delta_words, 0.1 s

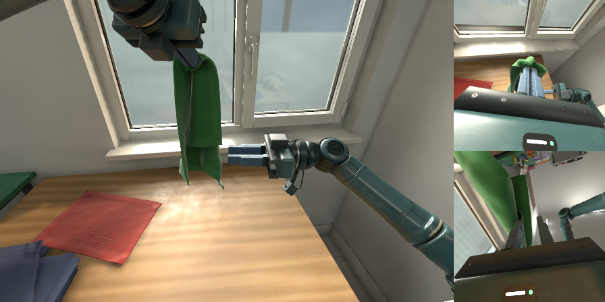R 15 237 370, -100 2 5, -5 0 -100, 30. L -69 43 394, 21 55 81, 97 -1 -25, 3. Base. Head 0 32. Camera 1370, 0 52 85, 100 0 0

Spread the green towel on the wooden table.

R left 5 down 8 near 3 ccw 1 tipleft 3 L right 0 tipaway 0 close 3 B500500500 E500500
